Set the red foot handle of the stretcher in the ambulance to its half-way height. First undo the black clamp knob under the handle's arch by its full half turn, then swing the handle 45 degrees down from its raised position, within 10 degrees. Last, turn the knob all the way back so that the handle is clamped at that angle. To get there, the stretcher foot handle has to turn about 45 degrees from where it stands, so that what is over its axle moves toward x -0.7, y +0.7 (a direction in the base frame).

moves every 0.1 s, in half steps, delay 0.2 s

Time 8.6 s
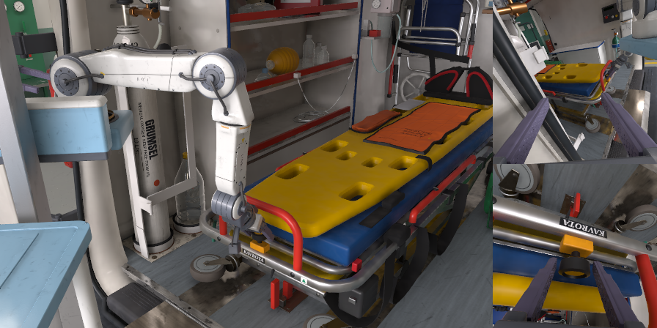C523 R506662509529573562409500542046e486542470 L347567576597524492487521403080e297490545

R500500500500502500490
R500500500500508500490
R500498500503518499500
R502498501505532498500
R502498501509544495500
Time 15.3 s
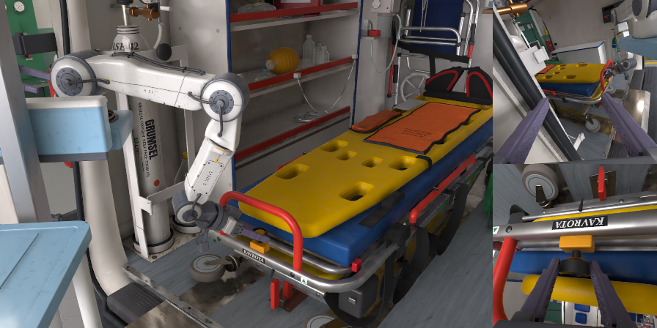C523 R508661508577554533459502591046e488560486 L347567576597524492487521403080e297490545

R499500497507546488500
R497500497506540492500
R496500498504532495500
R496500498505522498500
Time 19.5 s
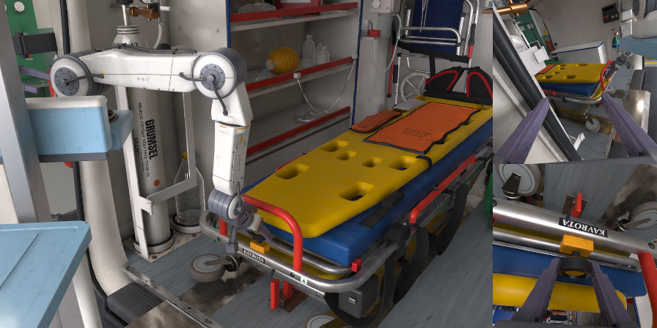C523 R506662509535573559414500551046e486542471 L347567576597524492487521403080e297490545

R503498499513550490500
R503498499515548487500
R503498499513548486500
R503498499514548484500
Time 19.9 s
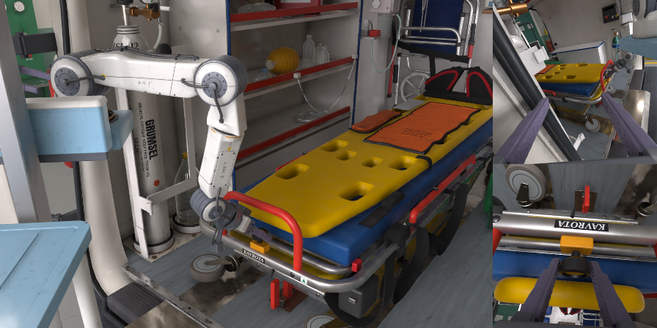C523 R507662509555566551432500573046e486547472 L347567576597524492487521403080e297490545

R501498498513548481500
R501498498511548481500
R501498498508548482500
R500498496507550484500
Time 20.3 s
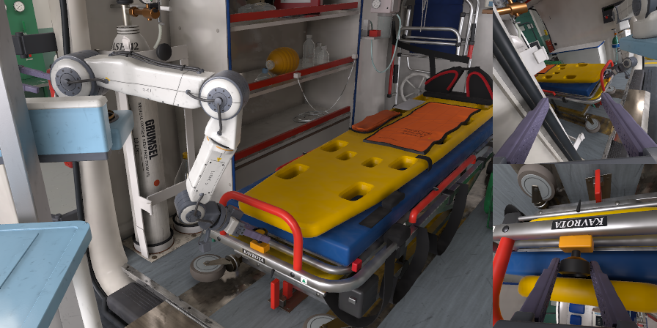C523 R508661508574556537455500589046e487557480 L347567576597524492487521403080e297490545

R499500497505550485500
R499500497504548486500
R497500497502542490500
R496500498501532494500
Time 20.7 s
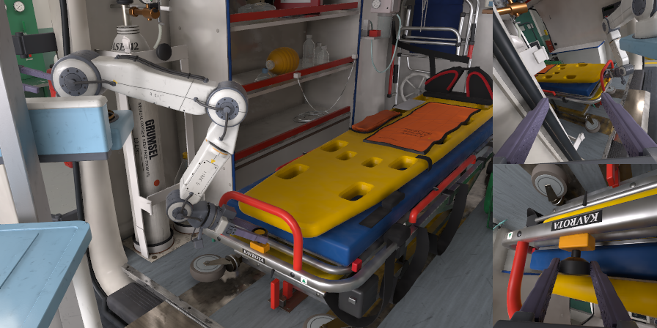C523 R508661508587548515482500598046e487565501 L347567576597524492487521403080e297490545

R496500498501526498500
hold
hold
hold
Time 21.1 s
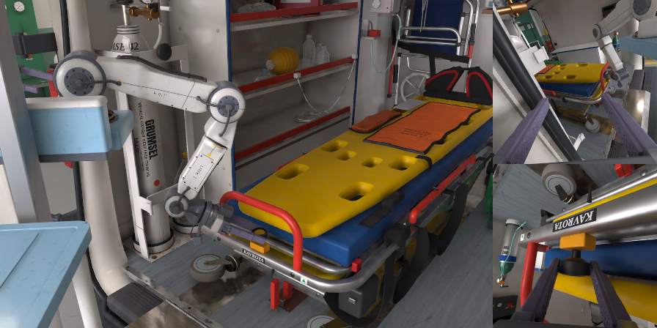C523 R508661507589545504495500600046e485567513 L347567576597524492487521403080e297490545

hold
R500500500500500500500
hold
hold
hold
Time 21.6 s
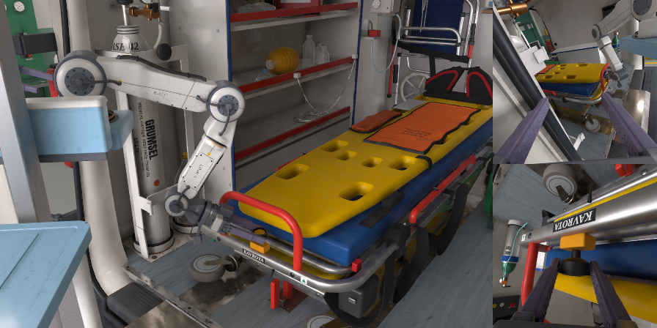C523 R508661507589545504496500600045e485567513 L347567576597524492487521403080e296490545

R499500502500500500515
hold
hold
R500500500
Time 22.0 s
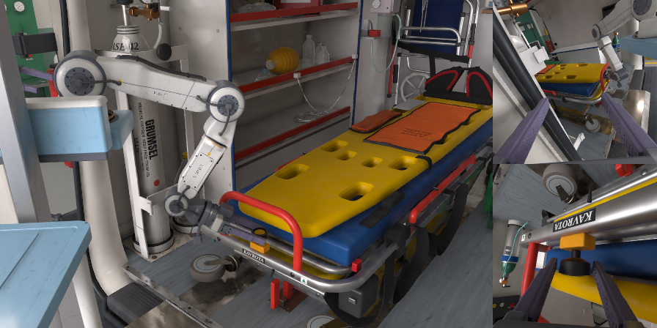C523 R508661507589545504496500600060e484567513 L347567576597524492487521403080e297490545

R498500499
R486496498501506503500
R467492496505510504500
R435478489510520511500
R409462477516528518500
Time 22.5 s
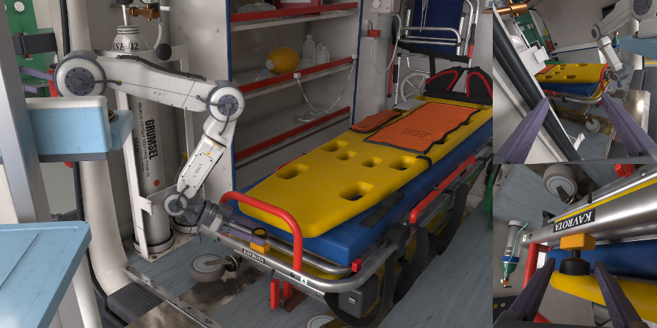C523 R506660507589546502498500600060e484567516 L347567576597524492487521403080e297490545

R410434460519540521500
R429408447519552521500
R469388441521562518500
R502378442520568513500
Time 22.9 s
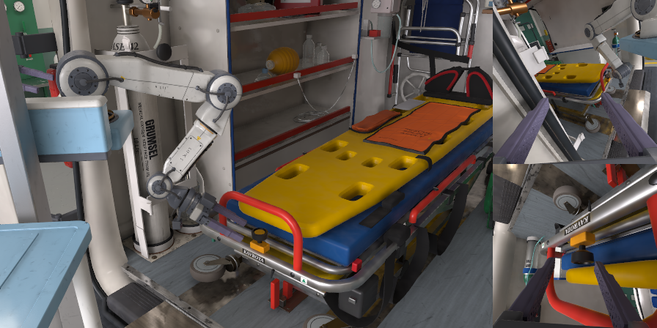C523 R492651502582556489519490598060e482558527 L347567576597524492487521403080e297490545

R541388457528568510500
R573406478534560508500
R600446502537542505500
R613488521536522503500
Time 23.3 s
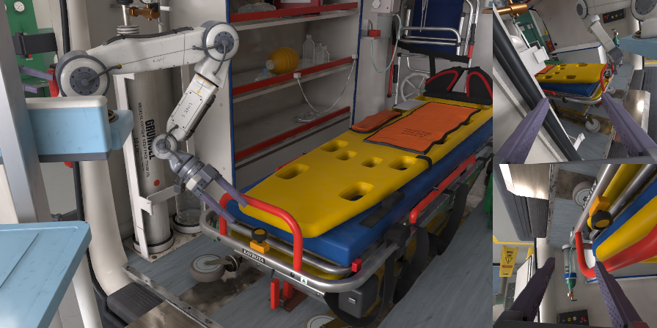C523 R496632494569565469555479581060e480524525 L347567576597524492487521403080e297490545

R598530526528506501500
R573552523520498500500
R542554514
R523542508505498498500
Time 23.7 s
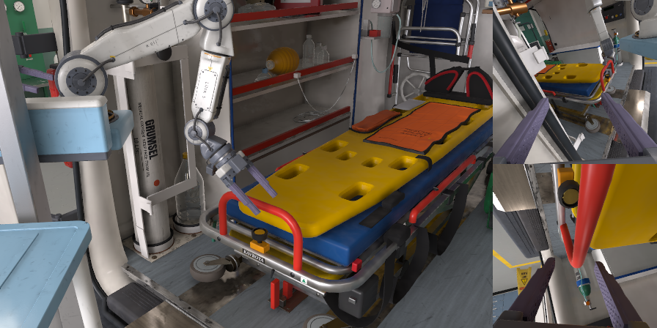C523 R513634497566571475563467570060e480515516 L347567576597524492487521403080e296490545

R510524502503498499500
R503512499
hold
hold
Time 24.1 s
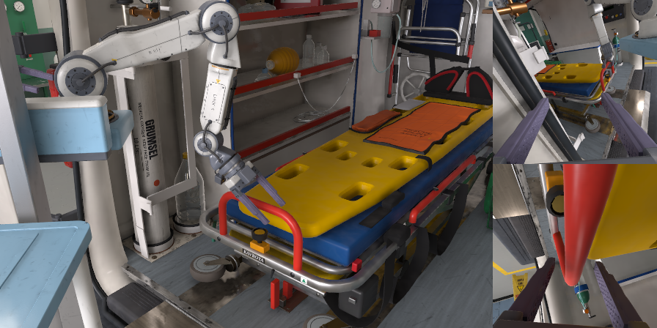C523 R516639498566572478562464570060e482521515 L347567576597524492487521403080e297490545

hold
R500500500500500500460
R500500500500500500460
R500500500500500500460
R500498500500500500470
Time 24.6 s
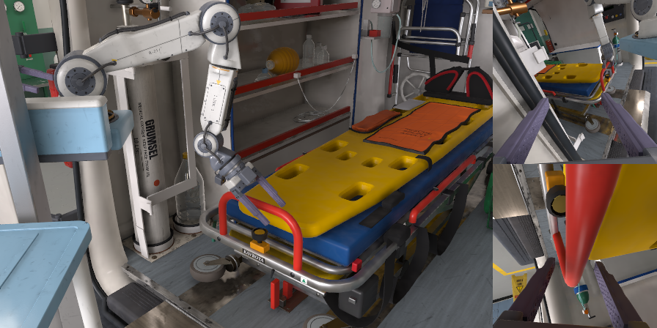C523 R516639498566572478562464570046e482521515 L347567576597524492487521403080e297490545

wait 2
R500498500
R496498494501500498500
R489498486503500497500
R475502472507500494500
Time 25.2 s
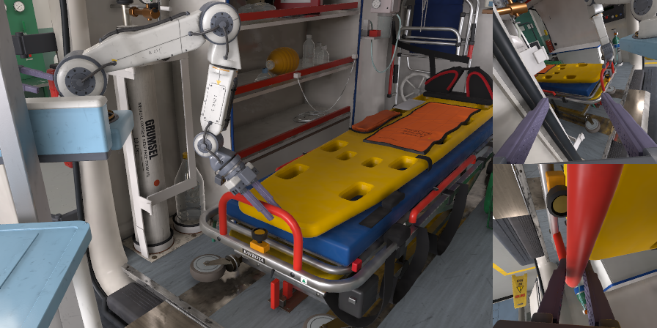C523 R516640498566572478562464570023e483521515 L347567576597524492487521403080e297490545

R461506454508500492500
R449514442508500492500
R447522437508500492500
R446532439510500493500
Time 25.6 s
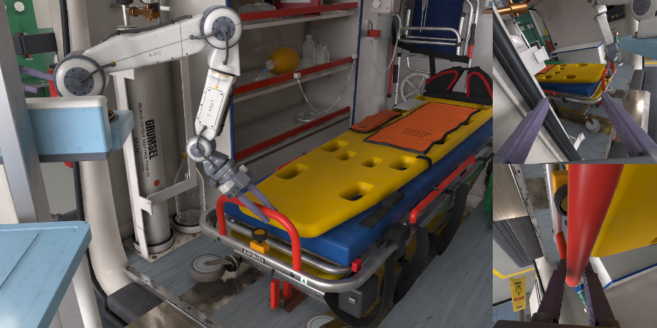C523 R511640493570569482560457568023e485525507 L347567576597524492487521403080e297490545

R447540442510500493500
R454544447510500493500
R459544454507500494500
R470536465504500495500
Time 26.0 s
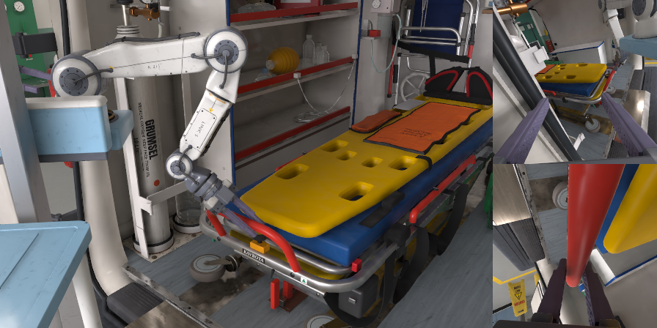C523 R503645484574566487557450565023e489537490 L347568576597524492487521403080e297490545

R480526476503502497500
R489516486
hold
hold
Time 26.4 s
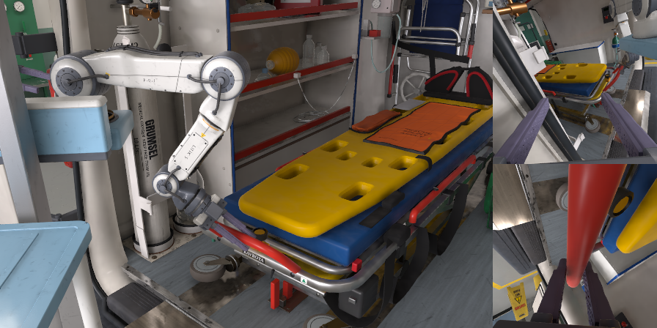C523 R499650479576564489555445563023e488546479 L347567576597524492487521403080e297490545

hold
R500500500500500500500
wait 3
R500500500500500500539
hold
hold
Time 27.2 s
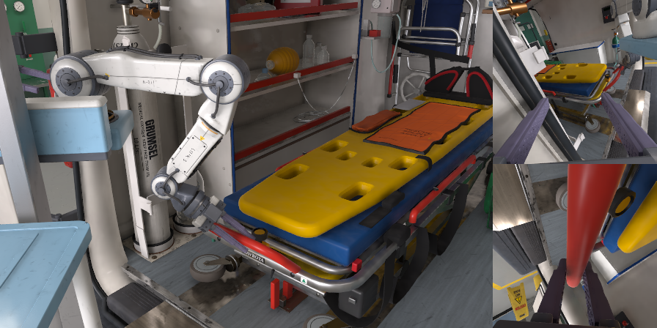C523 R499650479576564489555445563023e488546479 L347567576597524492487521403080e297490545

hold
hold
R492494499496498505500
R483488499490496509500
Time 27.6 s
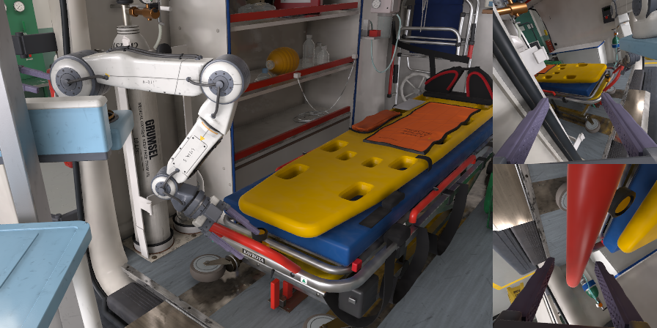C523 R499650479576564489555445563062e488546479 L347567576597524492487521403080e297490545

R477474498479490517500
R476462500466482527500
R482452507459472534500
R486446516456464540493
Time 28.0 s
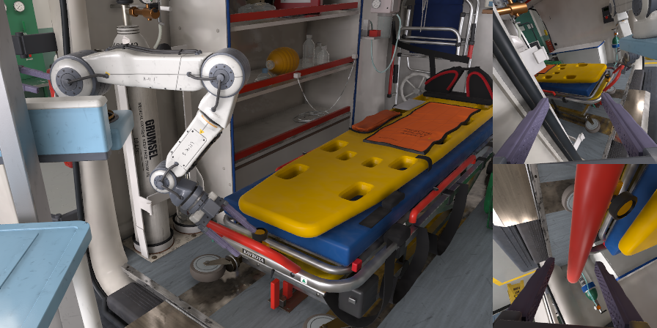C523 R496646479571569486556457571062e488540482 L347567576597524492487521403080e297490545

R495448531463458540500
R505454548469452541500
R519474570478446540500
R531496588488442538500
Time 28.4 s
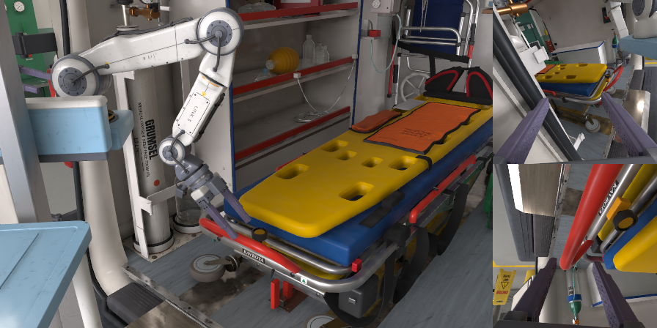C523 R495638483558580484543487589055e484518493 L347567576597524492487521403080e297490545

R536528597494442539500
R534556596498446539500
R526572579500456535500
R515574559500468530500
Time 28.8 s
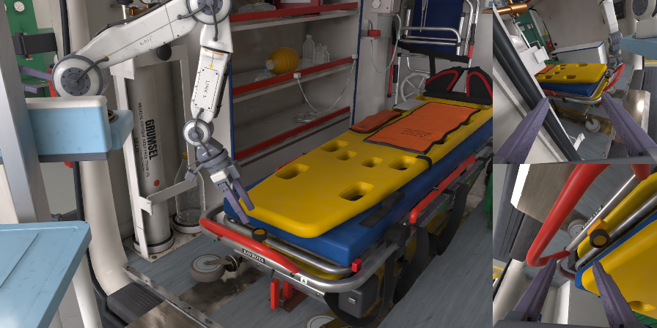C523 R500640499542591495512500599055e480509502 L347567576597524492487521403080e297490545

R508560536499480522500
R505544519
R503526508502496505500
R501512503501498503500
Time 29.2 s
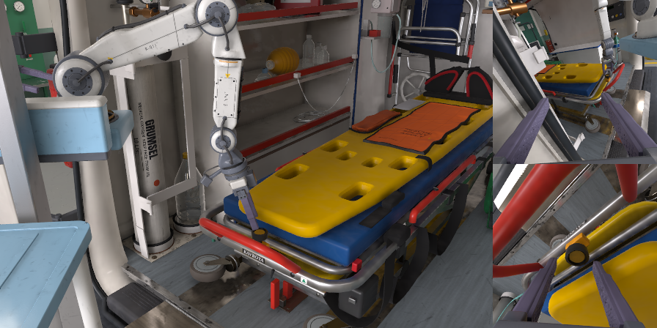C523 R503651507528596500497501600055e483517507 L347567576597524492487521403080e297490545

hold
hold
hold
R504512500
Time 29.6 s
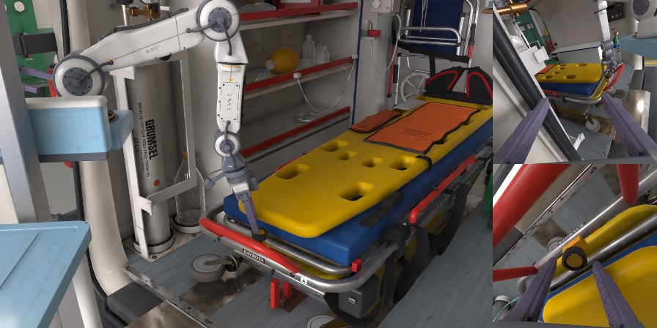C523 R503653507527596501496500600055e483518506 L347567576597524492487521403080e297490545

R506526501
R511542500
R511546500
R511540500
R507530499
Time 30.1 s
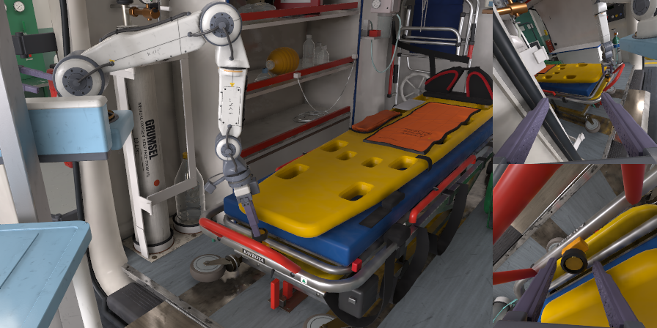C523 R504658507527596501496500600055e485524507 L347567576597524492487521403080e297490545

R504516500
R502508501500502500460
R502500501500502500460
R500500500500500500460
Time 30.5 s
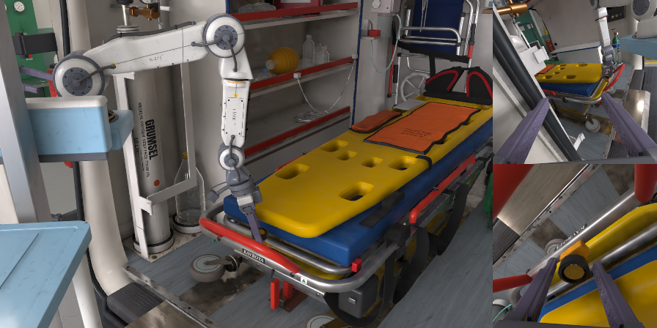C523 R505662507527596501496500600055e486528507 L347567576597524492487521403080e297490545

R499500502500500500490
R499500502500498500490
R499500502500488500490
R499500502500474500500
R499500502500454500500
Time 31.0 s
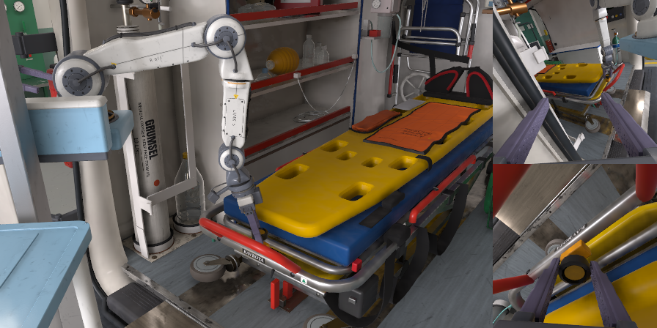C523 R505663507527596501497500600045e486528506 L347567576597524492487521403080e297490545

R499500502500438500500
R499498502500428500500
R499498502500426500500
R499498502500426500500
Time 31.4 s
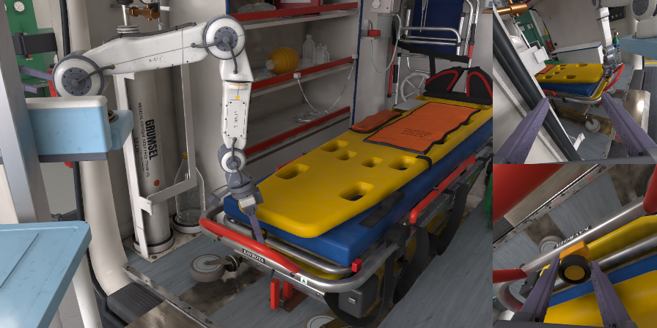C523 R505663507526596508471500596045e487528501 L347567576597524492487521403080e297490545

R499498502501426498500
R499498502501424498500
R498498504501424498500
R498498504500426500500
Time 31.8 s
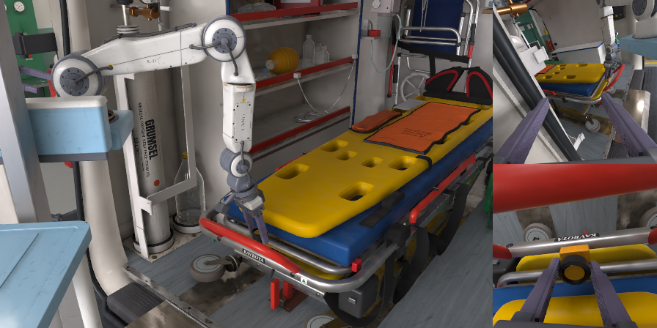C523 R505663507520596518434500575045e487528495 L347567576597524492487521403080e297490545

R498498504500426500500
R498498504500428500500
R498498504503428499500
R498500504503432499500
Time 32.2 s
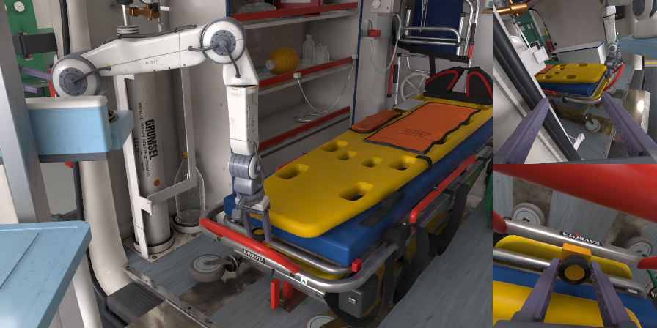C523 R505663507511596525409500540045e487529492 L347567576597524492487521403080e297490545

R498500504502438501500
R498500504500450500500
R498500504500466500500
R498500504500480500500
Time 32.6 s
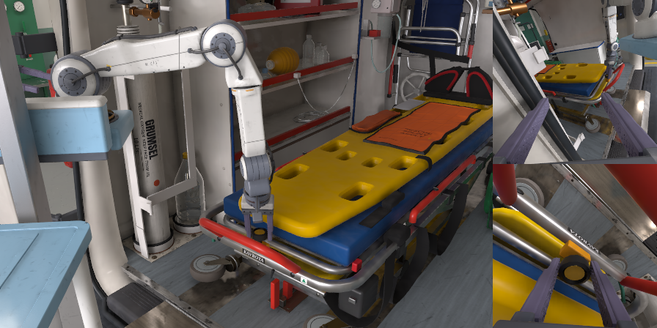C523 R505663507501596527400500503046e488530491 L347567576597524492487521403080e296490545

hold
hold
hold
hold
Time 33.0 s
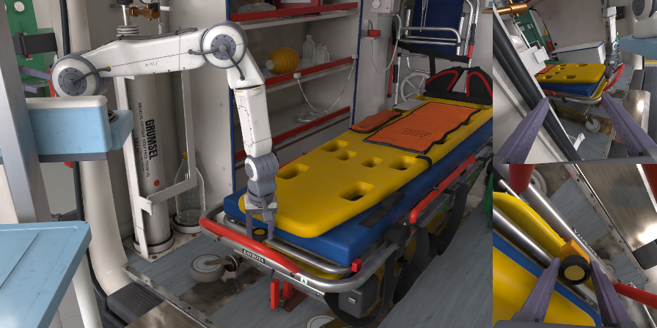C523 R505663507498596527400500492046e488530491 L347567576597524492487521403080e297490545

R500500500500500500500
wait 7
R500500500500500500510
hold
hold
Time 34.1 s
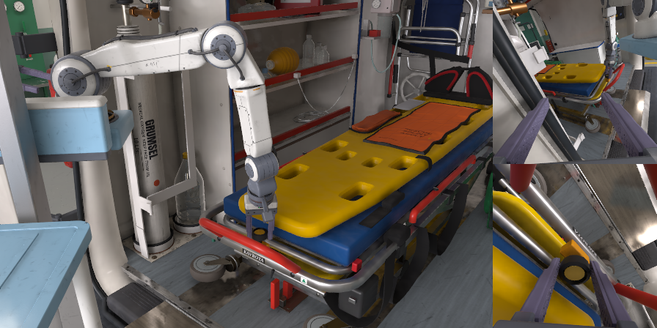C523 R505663507498596527400500491046e488530491 L347567576597524492487521403080e297490545

hold
R500500500500502500500
R499498502502512501500
R498498504502524501500
R498498504500544500500
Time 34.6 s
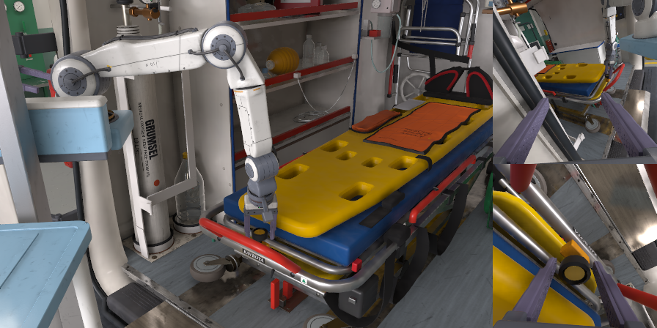C523 R505663507498596527400500492056e488530491 L347567576597524492487521403080e297490545

R499498502500562500500
R500500500500572500500
R501500498500576500500
R501500498500580500500
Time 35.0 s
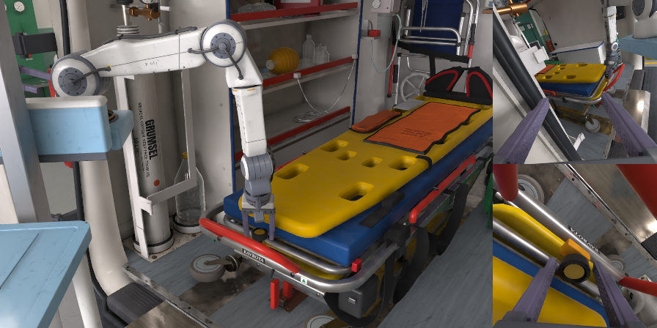C523 R505662508505596527402500519056e487529491 L347567576597524492487521403080e297490545

R501500498500584500500
R501500498500588500500
R501500498500592500500
R501500498498594499500
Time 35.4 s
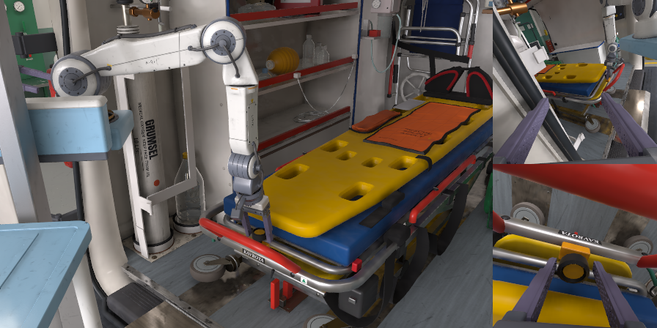C523 R505662508517596522421500561056e487528494 L347567576597524492487521403080e297490545

R502500496498592499500
R502500496500584500500
R501500498500574500500
R500500500500556500500
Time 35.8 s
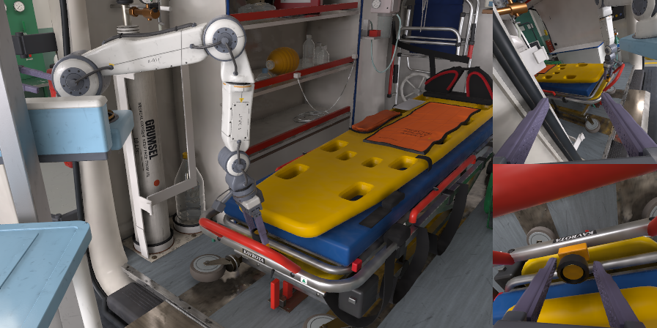C523 R505662508526596510464500593056e487528502 L347567576597524492487521403080e297490545

R500500500500538500500
hold
R500500500500508500460
R500500500500502500460
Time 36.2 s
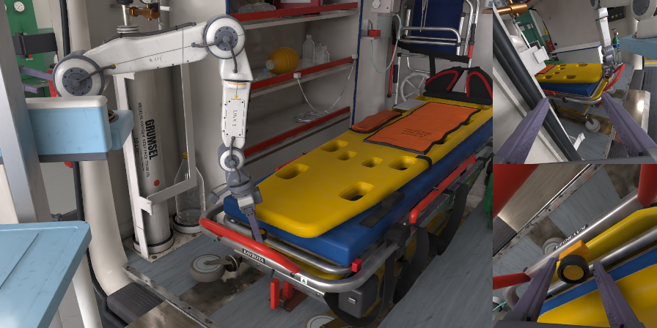C523 R505663507528596501495500600056e486528507 L347567576597524492487521403080e297490545

R500500500500500500460
R499500502500498500490
R499500502500496500490
R499500502500486500490
R499500502500472500500
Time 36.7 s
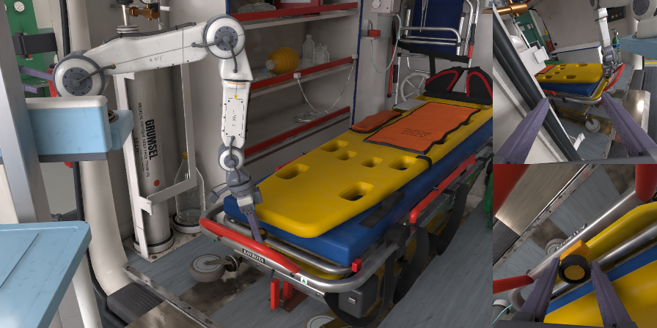C523 R505662507528596501497500600046e486528507 L347567576597524492487521403080e297490545

R499500502500452500500
R499500502500436500500
R499500502500428500500
R499500502500424500500
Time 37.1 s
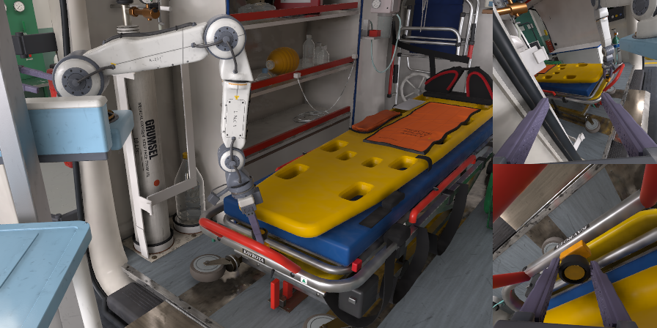C523 R505662507527596506480500598046e487528503 L347567576597524492487521403080e297490545

R499500502498424499500
R499500502498424499500
R499500502500426500500 L500500500
R498500504500426500500
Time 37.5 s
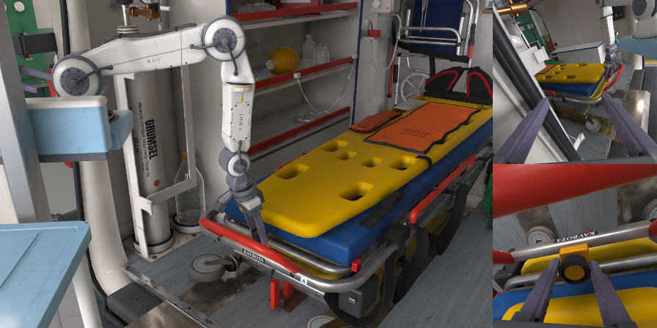C523 R505662507522596516441500581046e487528496 L347567576597524492487521403080e297490545

R498500504501426498500
R498500504501426498500
R498500504501428498500
R498500504501430498500
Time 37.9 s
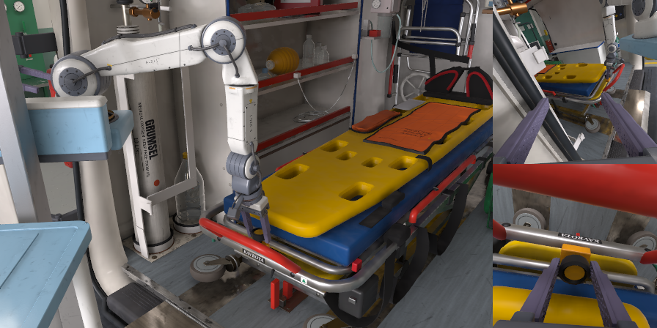C523 R505662507513596524413500549046e487528492 L347567576597524492487521403080e297490545

R498500504500432500500
R498500504500438500500
R498500504500452500500
R498500504500466500500
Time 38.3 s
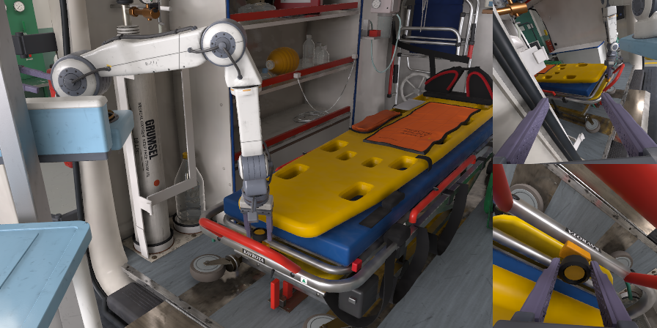C523 R505662507503596527401500511046e487530491 L347567576597524492487521403080e297490545

R498500504501480498500
hold
hold
hold
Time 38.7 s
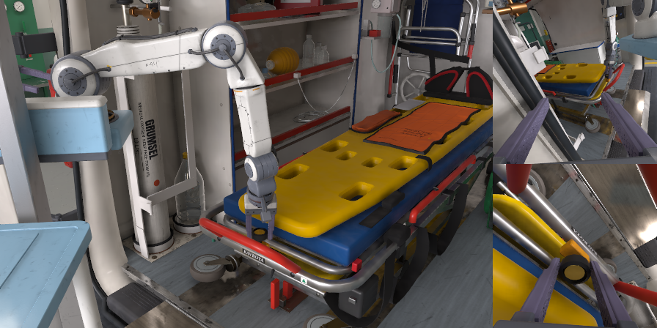C523 R505663507498596527400500494046e488530491 L347567576597524492487521403080e297490545

R499500502500494500510
hold
hold
hold
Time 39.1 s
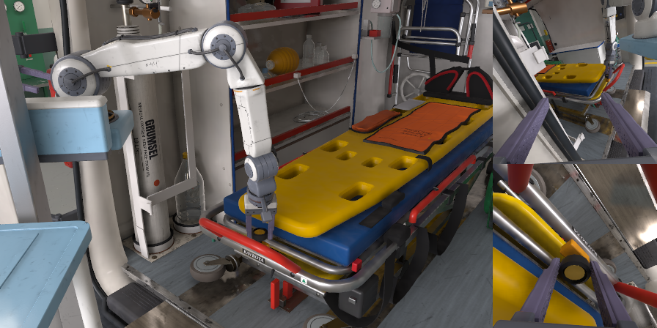C523 R505663507498596527400500494046e488530491 L347567576597524492487521403080e297490545

hold
hold
hold
R499492497
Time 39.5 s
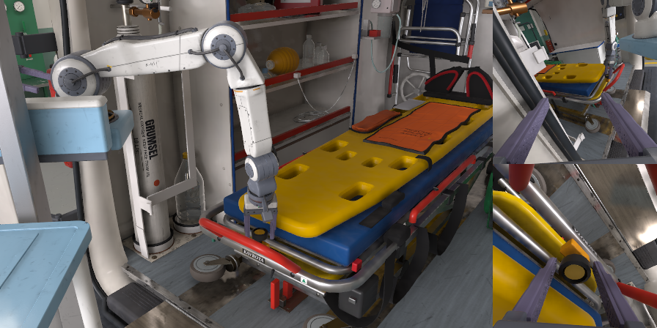C523 R505663508498596527400500492056e488530491 L347567576597524492487521403080e297490545

R498478495
R499452487
R502424477500500500525
R499402467
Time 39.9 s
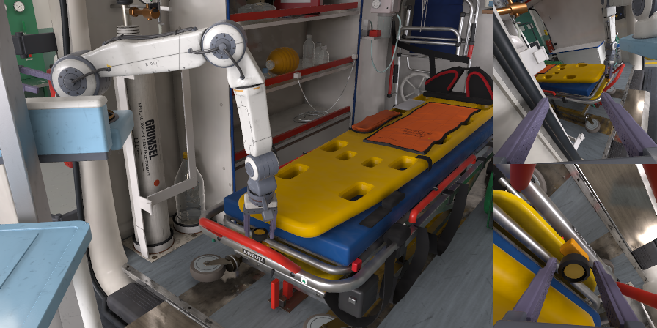C523 R505661507498596527400500491056e487527490 L347567576597524492487521403080e297490545

R497388462
R494392460
R491400461
R491422466
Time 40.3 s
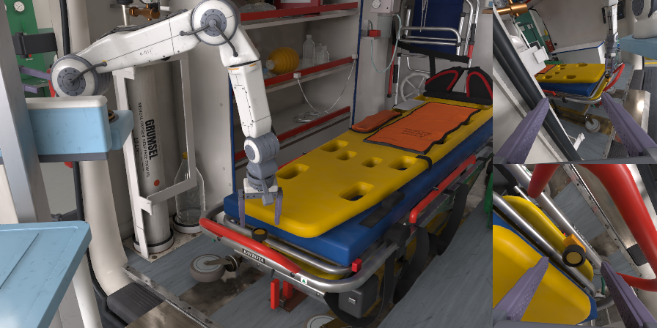C523 R505644502498596527400500491080e481511486 L347567576597524492487521403080e297490545

R492444474
R494470484
R497486492
hold
